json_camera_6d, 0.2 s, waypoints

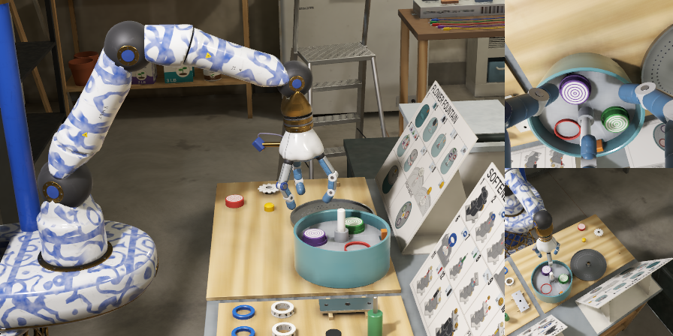R 112 58 1748, 12 93 36, 74 -32 59, 68, tips 0 -42 147, 36 21 146, -37 21 147. Base. Camera 879, -5 -92 -38
{"arm": {"position": [0.112, 0.058, 1.748], "rotation": [-0.662, -0.193, 0.725, 0.740, -0.322, 0.590], "gripper": 0.068, "thumb": [0.000, -0.042, 0.147], "index": [0.036, 0.021, 0.146], "middle": [-0.037, 0.021, 0.147]}, "base": [0.000, 0.000, 0.000]}

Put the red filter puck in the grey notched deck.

{"arm": {"position": [0.094, 0.048, 1.780], "rotation": [-0.654, -0.111, 0.748, 0.709, -0.434, 0.556], "gripper": 0.069, "thumb": [0.000, -0.042, 0.147], "index": [0.036, 0.021, 0.146], "middle": [-0.037, 0.021, 0.147]}, "base": [0.000, 0.000, 0.000]}
